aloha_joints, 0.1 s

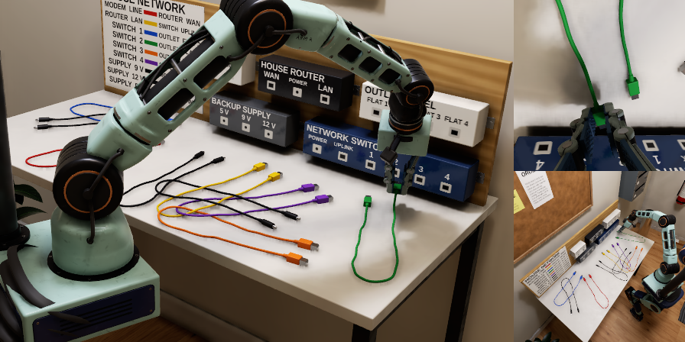R joints 24 40 18 81 12 46 -62, 680 -40 863, 32 29 -90, -68 74 0, 15. Torso joints 228. Base. Camera -345 -1007 1492, 52 75 -41, 83 -55 4
[0.417, 0.704, 0.316, 1.408, 0.217, 0.798, -1.077, 0.11, 0.228, 0.000, 0.000, 0.000]

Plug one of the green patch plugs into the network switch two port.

[0.385, 0.576, 0.281, 1.524, 0.242, 0.745, -0.929, 0.00, 0.228, 0.000, 0.000, 0.000]
